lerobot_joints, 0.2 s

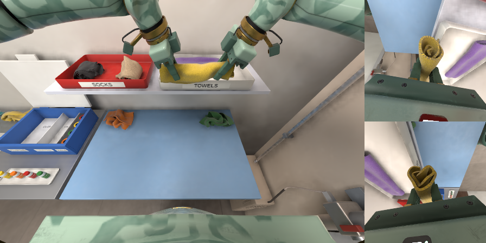R joints 112 40 -93 96 -97 86 -61, 505 -119 1263, 20 38 -90, -98 0 -22, 23. L joints 116 24 -98 90 -95 82 -50, 500 19 1263, 19 -34 -92, 98 0 21, 19. Torso joints 441. Base. Head 0 50. Camera 113 0 1473, 64 0 -77, 0 -100 0
{"right_j1.pos": 112.1, "right_j2.pos": 40.1, "right_j3.pos": -92.7, "right_j4.pos": 96.2, "right_j5.pos": -97.3, "right_j6.pos": 86.1, "right_j7.pos": -61.0, "right_grip.pos": 21, "left_j1.pos": 116.1, "left_j2.pos": 23.6, "left_j3.pos": -97.6, "left_j4.pos": 90.0, "left_j5.pos": -94.6, "left_j6.pos": 81.8, "left_j7.pos": -49.7, "left_grip.pos": 17, "t1.pos": 440.6, "forward.pos": 0.0, "left.pos": 0.0, "turn_left.pos": 0.0, "pan.pos": 0.0, "tilt.pos": 50.0}

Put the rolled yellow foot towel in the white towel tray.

{"right_j1.pos": 111.4, "right_j2.pos": 38.1, "right_j3.pos": -93.2, "right_j4.pos": 90.5, "right_j5.pos": -96.8, "right_j6.pos": 86.5, "right_j7.pos": -65.1, "right_grip.pos": 19, "left_j1.pos": 115.2, "left_j2.pos": 21.2, "left_j3.pos": -98.0, "left_j4.pos": 84.2, "left_j5.pos": -94.2, "left_j6.pos": 82.0, "left_j7.pos": -53.4, "left_grip.pos": 16, "t1.pos": 440.6, "forward.pos": 0.2, "left.pos": -0.2, "turn_left.pos": 0.0, "pan.pos": 0.0, "tilt.pos": 50.0}
